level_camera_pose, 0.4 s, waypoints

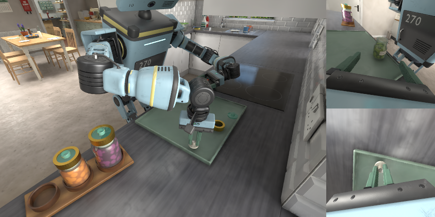R 104 430 401, 0 100 1, -98 0 22, 14. L 196 392 796, -93 27 -24, -25 -1 97, 110. Base. Camera 1381, -1 57 82, 100 2 0
R526608350500600501402500522014 L549598449407527476475499597110 B500500500

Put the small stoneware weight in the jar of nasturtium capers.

R524581376500600501403500477010
